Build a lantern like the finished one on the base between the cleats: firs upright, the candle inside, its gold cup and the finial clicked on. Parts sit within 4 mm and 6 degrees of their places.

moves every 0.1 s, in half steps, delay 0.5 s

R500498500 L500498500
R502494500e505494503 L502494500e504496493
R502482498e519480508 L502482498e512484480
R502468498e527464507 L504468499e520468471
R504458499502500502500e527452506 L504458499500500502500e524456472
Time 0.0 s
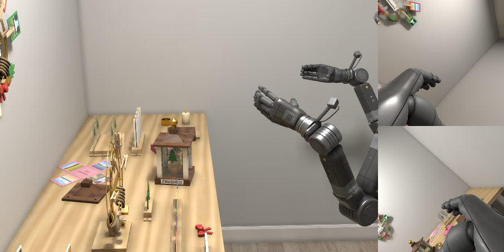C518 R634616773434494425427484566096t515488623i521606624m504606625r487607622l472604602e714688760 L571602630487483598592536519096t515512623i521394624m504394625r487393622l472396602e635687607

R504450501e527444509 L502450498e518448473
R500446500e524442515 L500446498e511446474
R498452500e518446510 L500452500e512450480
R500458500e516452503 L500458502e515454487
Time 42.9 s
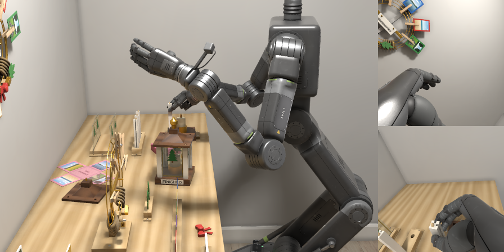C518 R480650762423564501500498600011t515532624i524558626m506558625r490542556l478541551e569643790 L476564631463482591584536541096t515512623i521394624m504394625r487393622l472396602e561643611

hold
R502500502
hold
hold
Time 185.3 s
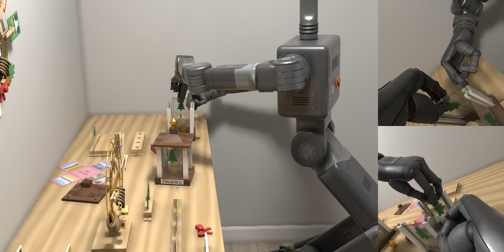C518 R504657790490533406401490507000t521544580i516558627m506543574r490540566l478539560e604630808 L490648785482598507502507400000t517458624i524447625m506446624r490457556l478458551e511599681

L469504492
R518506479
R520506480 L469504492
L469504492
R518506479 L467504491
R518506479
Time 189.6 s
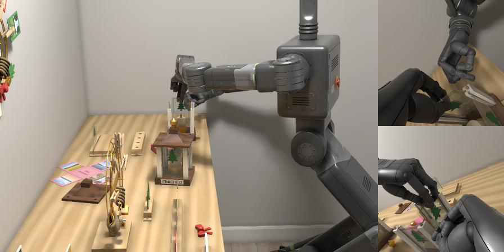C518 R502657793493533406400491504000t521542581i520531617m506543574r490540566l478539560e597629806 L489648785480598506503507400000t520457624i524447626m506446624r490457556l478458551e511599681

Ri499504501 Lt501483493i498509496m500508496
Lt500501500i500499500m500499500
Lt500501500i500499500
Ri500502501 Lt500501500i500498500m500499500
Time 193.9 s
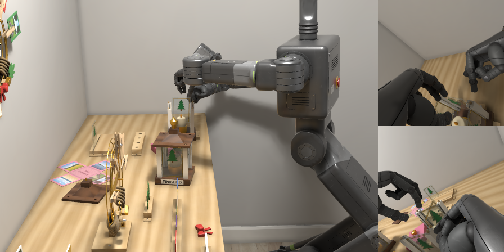C518 R505649795481528406402493518000t521544580i518547624m506543574r490540566l478539560e608628810 L497637780491599508569512428027t515474625i524432626m506432626r490459566l478461560e509591678

L511500488506464491500e512498521
R501496496498502500500 L510502490504464491500
L508502489504464491500
L510504490505464493500t500501500
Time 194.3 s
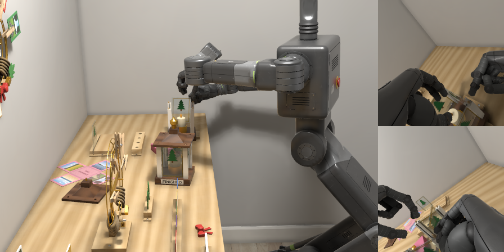C518 R505647792461520410408498539000t521544580i518547624m506543574r490540566l478539560e620631810 L499637777495599510586510450028t515475625i524432626m506432626r490459566l478461560e510592680

L508502489505464493500
L508506489505468493500
L511518488503480495500
L513530488500492498500
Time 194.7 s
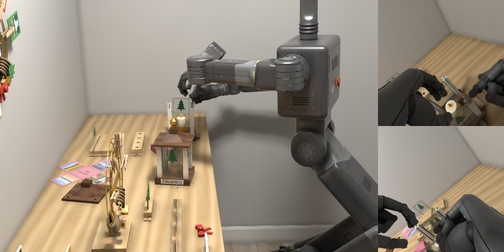C518 R505646791456517412410500544000t521544580i518547624m506543574r490540566l478539560e624632809 L502638775498599513597505476029t515475625i524431626m506431626r490459566l478461560e512592683

L508532491
L503528495
L503514496
hold
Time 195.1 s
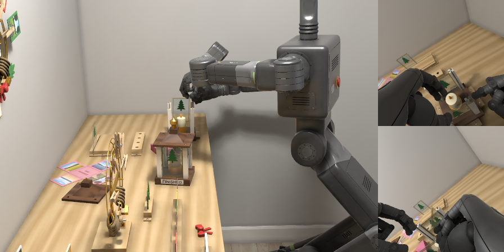C518 R505646791456517412410500544000t521544580i518547624m506543574r490540566l478539560e624632809 L503639774499599517600500501030t515476625i524431626m506431626r490459566l478461560e515594687

hold
hold
R500500490 L500504498
R500502482 L501510496e500500500
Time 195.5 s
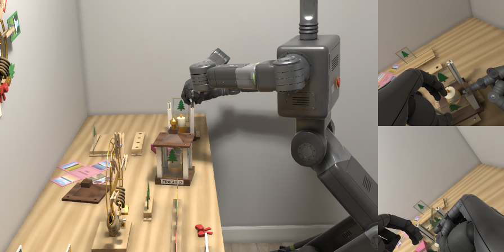C518 R505646791456517412410500544000t521544580i518547624m506543574r490540566l478539560e624632809 L505646773500599517600500502030t515476625i524431626m506431626r490459566l478461560e515599686

R500502478 L501512496502500500500
R500502478 L501510496
R500502478 L501512496
R500502480 L501512496
R500500482 L501508496
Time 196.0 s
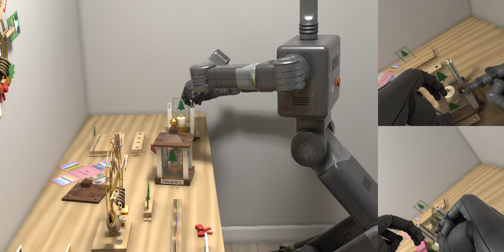C518 R505647790456517412410500544000t521544580i518547624m506543574r490540566l478539560e624632809 L505647773500599517600500502030t515476625i524431626m506431626r490459566l478461560e515599686

R501498484 L501506496
R501498486 L500504498
R500500488 L502504498
R498500489 L505502497
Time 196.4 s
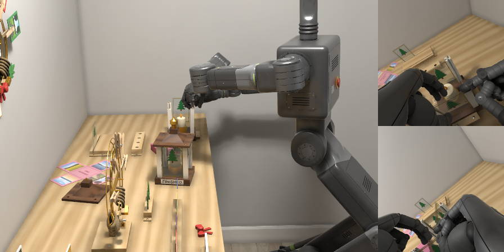C518 R505648786456517412410500544000t521544580i518547624m506543574r490540566l478539560e624633808 L505650772500598518600500502030t515476625i524431626m506431626r490459566l478461560e515600686

R495498495 L507500497
R495496497 L509500498
R495496497 L511500498
R496498499 L509498498
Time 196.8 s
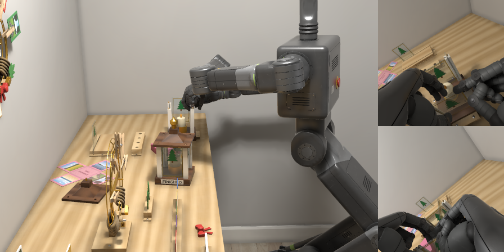C518 R505648783456517412410500544000t521544580i518547624m506543574r490540566l478539560e625634808 L505652772499598518600500502030t515476625i524431626m506431626r490459566l478461560e515602686

R496498499 L509498498
R495498497 L511498498i500500499m500500499
R495496497i499502501 L511498498
Rm500501500 Lm500502499
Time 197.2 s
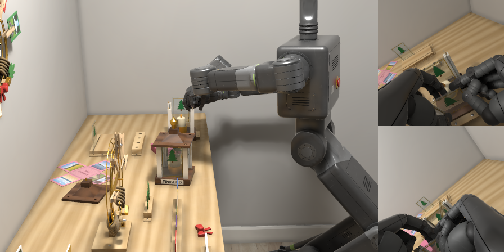C518 R503648782457517412410500544000t521544580i518547624m506543574r490540566l478539560e624634808 L506653772499598518600500502030t515476625i524431626m506431626r490459566l478461560e515602686

Li499503500m500504499
Li499504500
Li499505500m500505499
R498496498i499504501 L507498497i499506499
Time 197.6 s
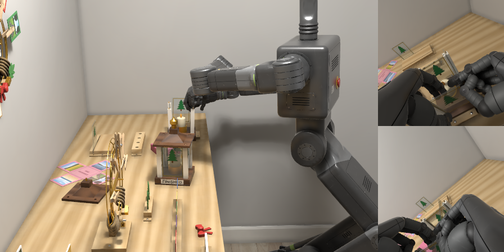C518 R502648782456517412410500544000t521544580i518545624m506543574r490540566l478539560e623635808 L507653772499598518600500503032t515476625i524428626m506428626r490459566l478461560e516602686

R496496497 L511500498m500506499
R495496497 L515500499i499506498m500506498
R495496497i498508503 L518502500i499507498m500507498
R493496495 L520502500
R491496494i498510503 L523502498i499509498m500509497
R489496496 L525504499i499511498m499511497
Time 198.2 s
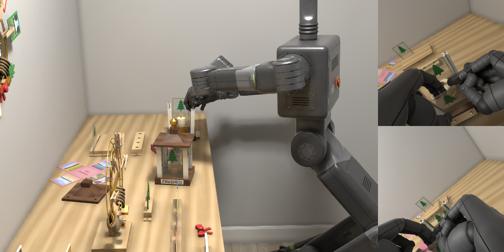C518 R502648782456517412410500544000t521544580i518545624m506544574r490540566l478539560e622635808 L508653772499598518600500503033t515476625i524428626m506428626r490459566l478461560e516603686

R489496496i498512504 L527506499i499514498m499514497
R489496494i497514504 L529506500i498516498m499516497
R487496493 L531506500i498518497m499517496
R485496495500500500500i497517505 L533508500i497520497m498520495
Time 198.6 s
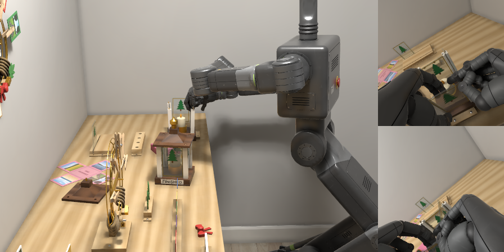C518 R501648782456517412410500544000t521543581i518543623m506544574r490540566l478539560e622635808 L508653772498598518600501503035t515476625i524426626m507426626r490459566l478461560e516603687

Ri497518506 L532510502i497522496m498522494
Ri496520506m501499501 Li497524495m498524493
Ri496521506 Li497526494m498525492
Ri496523507 Li497528493m498527491
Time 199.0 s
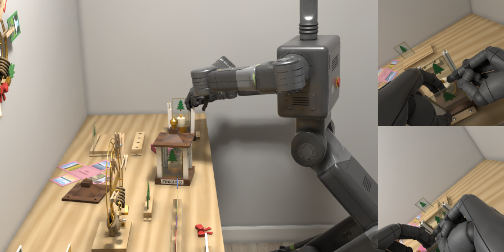C518 R501648782456517412410500545000t521543581i519540621m506544574r490540566l478539560e621635807 L509653772497598518600502504038t515476625i525423626m507423627r490459566l478461560e516603687

Ri495525507 Li497529492m499528490
R485494491i495526507 L535510501i497530492m499529490
Ri495527507m499501500 L538510502i496530491m499529489
R484494491i495528507 L542510504i495531491m498530489
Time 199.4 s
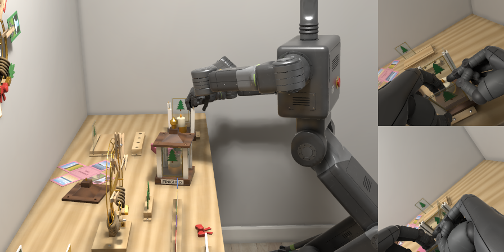C518 R500649782455517412411500545000t521542581i519538621m507543574r490540566l478539560e620635807 L509653772496598518600503504039t515476625i525422626m507422627r490459566l478461560e516603687

R482494490i495529507 L544510505i495532490m498531488
R480494490 L546512503i496533489m497532487
R484496491 L548512506i496533489m497531487
R484496491 L552514506m498532486
R482496490i495527507 L552514504i496534488
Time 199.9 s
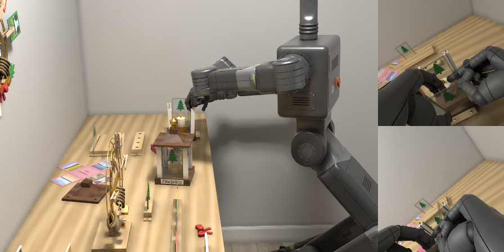C518 R500649782455517412411500545000t521542581i519538621m507543574r490540566l478539560e621635807 L509653772496598518600503504037t515476625i526424626m507424626r490459566l478461560e516603687

R503496496500500500500i495527507 L501498496500500500500t500501500i498533489m503531487
Rm501499501 Lm504531486
Ri496525506
R493498496i496522505 Li498519491m502518489
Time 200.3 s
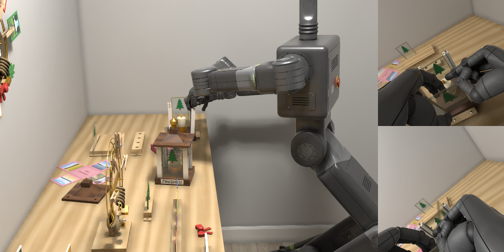C518 R499648782455517412411500545000t521542581i519540621m506544574r490540566l478539560e620635807 L509653772495598518600504505036t515476625i524425626m504425626r490459566l478461560e517603688

Li498518492m503516490
R493498496 Li499516493m503515491
R493494496i495525507m499500499 Li499515494m501513493
R493492496i495526507 Li499514494m500512493
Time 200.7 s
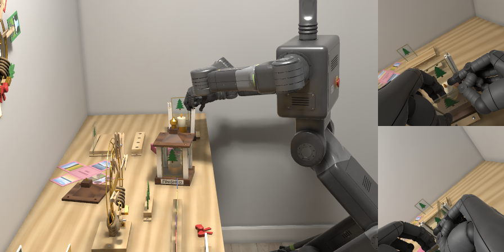C518 R500648782454517413411499546000t521543581i518543623m506544574r490540566l478539560e621635807 L506653772493598518600506505025t515476625i522437624m503436624r490459566l478461560e516603687

R491490496 Li498513495m499512494
R491486496i496523505 Li498512495m499511494
R491484496i496523505 Li497512496m499511495
R491482496i496523504 Li497512496m499511495
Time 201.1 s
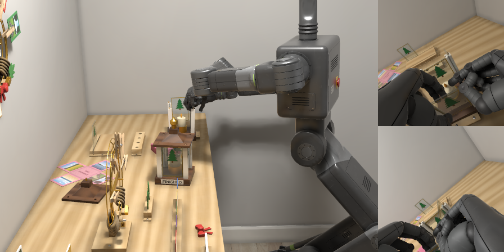C518 R500648782455517413411499546000t521544580i518541621m507543575r490540566l478539560e621635807 L506653772493598518600506506025t515477625i523437624m506437623r490459566l478461560e516603687

R493484496i496523504 L524496503i497512497m499511496
R493484496i496522505 Li498512497m498511496
Ri496523505 Li498512497m498511496
Ri496521504
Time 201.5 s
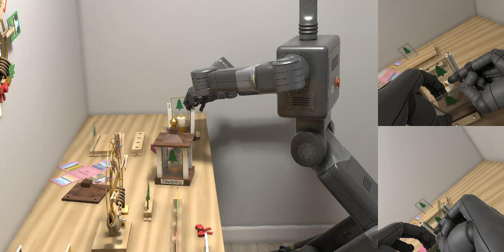C518 R500648782455518412411500546000t521544580i517547624m506543574r490540566l478539560e621634808 L506653772493598518600505506028t515477625i525434624m508434623r490459566l478461560e516603687

Ri496521503 Li498512497m498511496
Ri496523504
Ri496521503 Lt501499499i498514496m499513496
R494490501i497518503 L518500502
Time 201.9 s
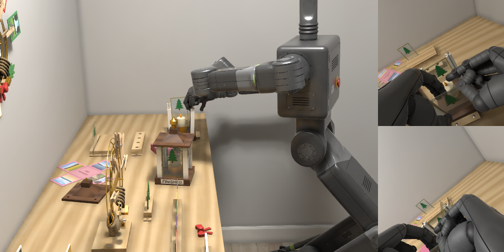C518 R501646781455517412411500546000t521544580i517549625m506543574r490540566l478539560e621634808 L507653772493598518600505506031t514477625i524431625m508431624r490459566l478461560e517603687

R494492501 L516500501t500499500
R496492501i497516503 L514498501
R498492500i497518503 L514498503
R498494500 L512498502i498514497
R498494500i497519503 L512498500
R498494500i497520503 L510498500i499512497m500511497
R498496502 L510498502
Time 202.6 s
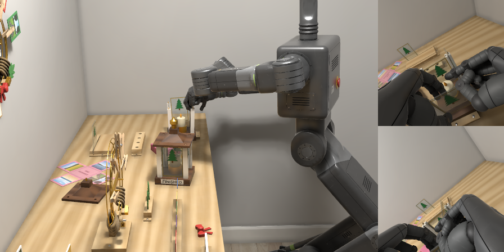C518 R501646781455517412411500546000t521544580i517550625m506543574r490540566l478539560e621633808 L507653772494598518600505506030t515476624i523431625m506430625r490459566l478461560e517603687

R500496502i497514503 L508498502
R500498502i498513503 Li499509497m499509497
Ri498510502 L508498502m499508498
R500498502 L506496501i499507498m499506498
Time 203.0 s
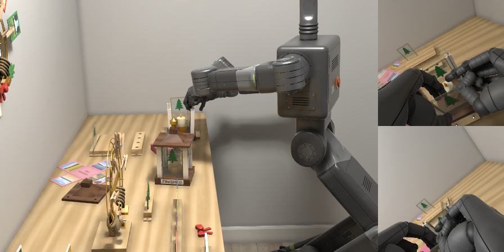C518 R501646781455517412411500545000t521544580i517552625m506543574r490540566l478539560e622634808 L506653772494598518600505506028t515476625i523433625m506432625r490459566l478461560e516603687

R502498500i499508501 L506496499i499506499m500505498
R504498501i499506501 L504496499i499505499m500504498
Ri499504501 L502496500i499504499m501503498
R502498500i499501500 L500496500i499502499m500502499
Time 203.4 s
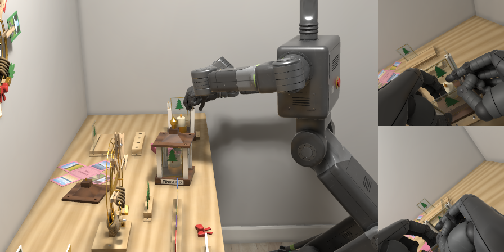C518 R502646781455517412411500545000t521544580i516556627m506543574r490540566l478539560e623634808 L506653772494598518600505505026t515476625i523435625m506434625r490459566l478461560e516603687

R504498501i500499500 L500496498i500501499m500500499
R508498502i500498499 L498496498i500499500m500499500
R508498502i500496499 L498496498m500498500
R506498499i501496499 L496496497i501498501m500497501
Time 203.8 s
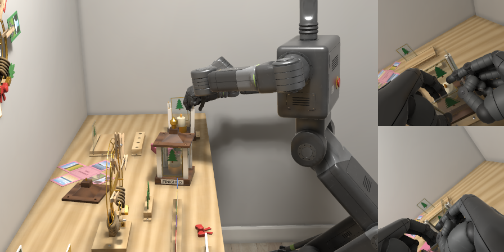C518 R503646781455517412411500545000t521544580i516556626m506543574r490540566l478539560e623634808 L506653772495598518600505505025t515476625i523436625m506436624r490459566l478461560e516603687

Ri501496499 Li501496501m500496502
R502496498 Li501496501
Ri500496499
Ri500496499 Lm500499500
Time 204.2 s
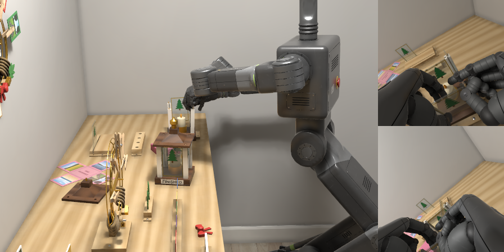C518 R503646782455517412411500546000t521544580i516556626m506543574r490540566l478539560e624634808 L505653772495598518600504505025t515476625i523436624m506436624r490459566l478461560e516603687

Ri501496499 Li500499500
Ri500499500
R499498496
hold
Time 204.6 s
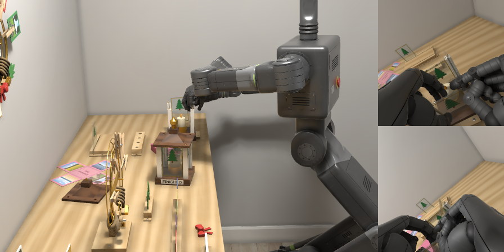C518 R504646783455517412411500545000t521544580i517551625m506543574r490540566l478539560e625634808 L505653772495598518600504505028t515476625i524433625m506432625r490459566l478461560e516603687

L499498496
hold
hold
R502496498 L502496498t500499500i500501500m500501500
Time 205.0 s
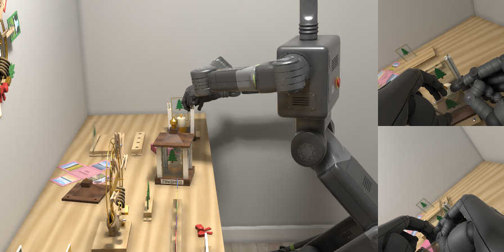C518 R504646783455517412411500545000t521544580i518547624m506543574r490540566l478539560e625633808 L505653772495598518600504505030t515476625i524431626m506431625r490459566l478461560e516603687

R502496509
R504494523 L500494498
R502492539 L500484498
R502492549502500500500 L501470496
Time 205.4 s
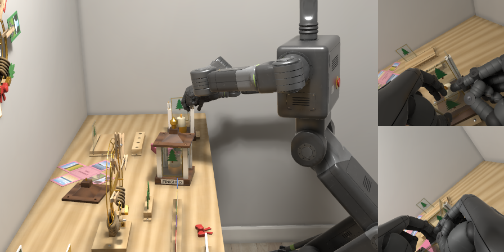C518 R504646782455517412411500545000t521544580i517548624m506543574r490540566l478539560e625634808 L504653772495598518600504505030t515476625i524431625m506431625r490459566l478461560e516603686

R497500544508496500500 L501452496
R489508535514492501500 L500438498
R484516521522488500500 L496442501500506500500e496464501
R480522508531486500500 L491454504500514500500
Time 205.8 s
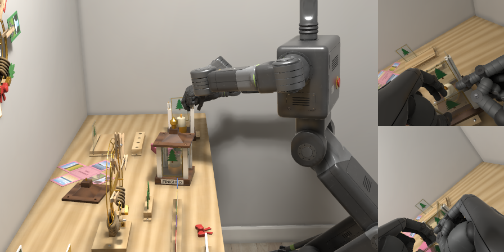C518 R504646786455517412411500545000t521544580i517548624m506543574r490540566l478539560e625633808 L504652772495598518600504505029t515475625i524432625m506432625r490459566l478461560e516603687

R477524504533484500500 L489468506500526500500
R476528499533484500500e451490500 L491480506500534500500
R474526499533484500500 L491486506502536500500
R474526499533484500500 L489486506502538500500
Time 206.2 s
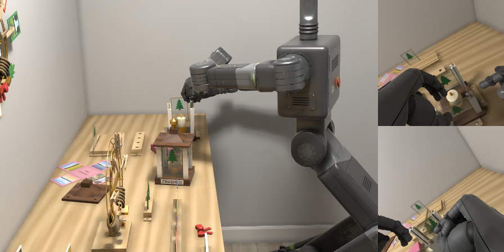C518 R503647796459524412409496542000t521544580i517548624m506543574r490540566l478539560e621633809 L504642772495598518600504504028t515475625i524432625m506432625r490459566l478461560e515599687

R476528497533484500500 L489488506500538500500
R476528497532484502500 L486488507500538500500e486484479
R478528496532484502500 L486490507502538500500e486480479
R480528490531486500500 L486490507502538500500
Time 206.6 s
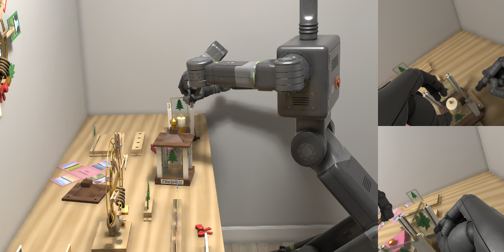C518 R498654797469544416405487528000t521544580i517548624m506543574r490540566l478539560e611631809 L502636774499598518599504484028t515475625i524432625m506432625r490459566l478461560e512594683

R485530485524490501500 L486492507500536500500
R489530482516494501500 L488494510500536500500
R495532476508496500500 L488494510499536504500
R497530475 L490496510496536509500t500499500i500501500
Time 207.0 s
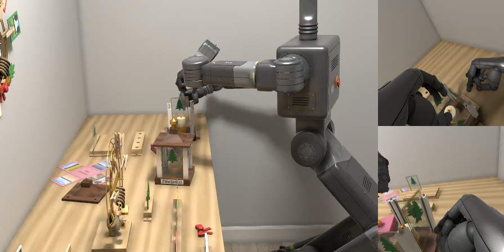C518 R493662797479563425402481512000t521544580i517548624m506543574r490540566l478539560e601630807 L499634776504598518590505456028t515475625i524432625m506432625r490459566l478461560e509593678

R499524475 L490496508495536513500
R502518480 L490496508495534513500m500501500
R503508486 L490498508495534513500
L490500508497536514500
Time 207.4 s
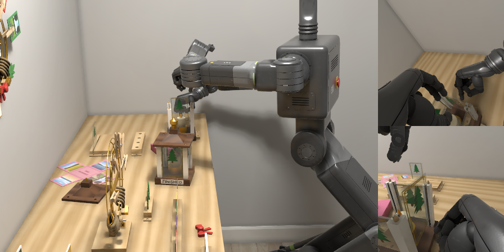C518 R490669795483574435402480502000t521544580i517548624m506543574r490540566l478539560e595629805 L496633779508598516574505433028t515475625i524432625m506432625r490459566l478461560e507592675

L490502508495536515500e507494514
L490504508495534515500t500498500i500501500e507482514
L492502509495534513500t500499500m500501500e509488514
L493506505495534513500e509502514
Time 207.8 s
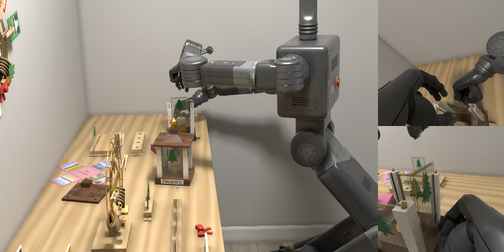C518 R489675790484574435402480502000t521544580i517548624m506543574r490540566l478539560e594632802 L493633781503599511554507416027t515474625i524432625m506432625r490459566l478461560e507592676

L495508505496532511500
L493512505496526509500
L495518503499516506500
L498524500
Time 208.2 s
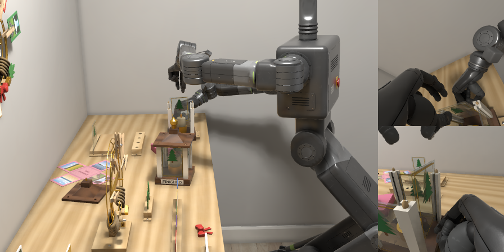C518 R489675790484574435402480502000t521544580i517548624m506543574r490540566l478539560e594633802 L491633783496600507532508406026t515474625i524433625m506433625r490459566l478461560e509590678

L498514498
hold
hold
hold
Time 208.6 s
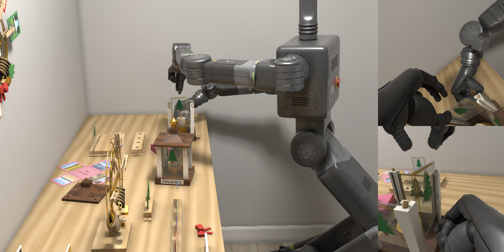C518 R489675790484574435402480502000t521544580i517548624m506543574r490540566l478539560e594633802 L489636785489599506509507401025t515473625i524433625m506433625r490459566l478461560e511591682

R501502496 L501510496
R501504494 L501522496
R502506492 L501528496500498502500
R500504492500502500500 L500524498t500498500i500502500m500502500
R502504492 L502516498t501490498i499505499m500505499r500500499l500500499
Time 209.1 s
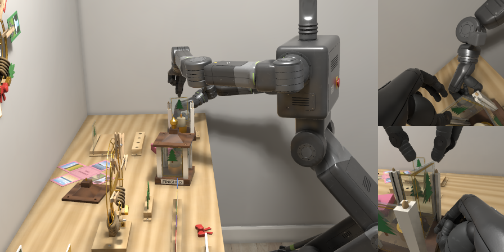C518 R489675790484574435402480502000t521544580i517548624m506543574r490540566l478539560e594633802 L488639786488599506506507400025t515473625i524433625m506433625r490459566l478461560e511594682

R502506492 L500508498t500497500i500502500m500502500r500501500l501500500
R501506494 L503504496t500496500i500505500m500505500
R501508496 L503502496t499498501
R500510498i500501500 L501500496t499496500i500505500m500505500
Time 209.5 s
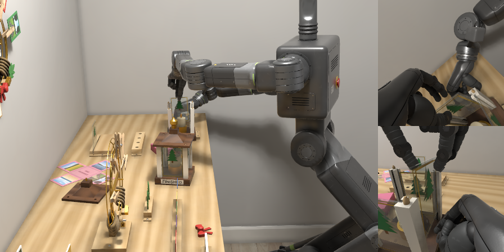C518 R489676790484574435402480502000t521544580i517548624m506543574r490540566l478539560e594633802 L488643785488599506507507400025t515473625i524433625m506433625r490459566l478461560e512596682

R503514496 Lt500496500i500505500m500505500r500499500
R503518496 Lt500495500i500505500m500505500
R503522496 Lt500495500i500505500m500505500
Ri499504501 Lt500495500i500505500m500505500
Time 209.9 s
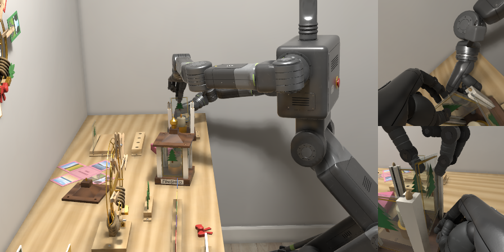C518 R489678788483574435402480503000t521544580i517547624m506543574r490540566l478539560e595634801 L488647786487599506507507400016t516468624i524437625m506437625r490460566l479461559e512598682

Ri499505502 Lm500501499
Ri498506502 Lt502483493i498508496m500507495r500500498l500500499
Ri498507502 Lt504469483i496514492m499514491r500500497l500500497
Ri498505502 Lt506461476i495519489m498519488
